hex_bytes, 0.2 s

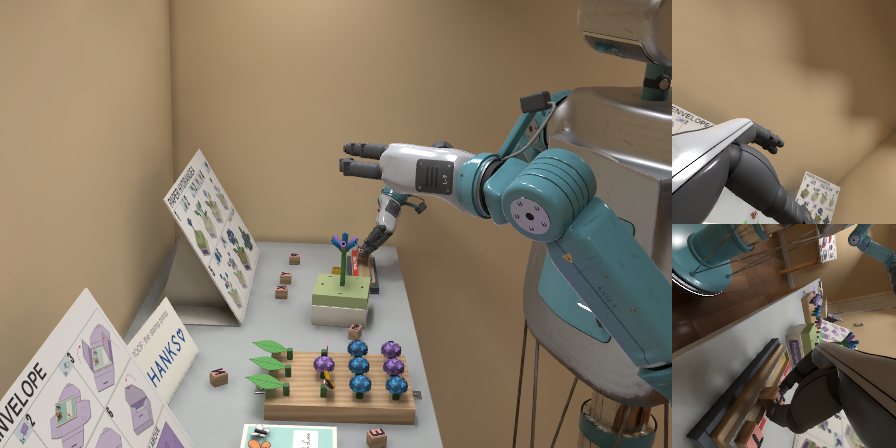R 99 645 1695, -57 82 0, 0 0 -100, 6, tips 15 32 124, 15 61 125, 7 45 63. L 85 207 861, -10 13 99, 99 -1 10, 96, tips 15 12 123, 21 -106 124, 4 -106 125. Base. Camera 705, 1 32 95, 100 -4 0

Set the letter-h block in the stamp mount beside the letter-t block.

80E7FB81780D8717F9FFF800800800800800800800800800800800800800800800000800800800800800800800800800800800800
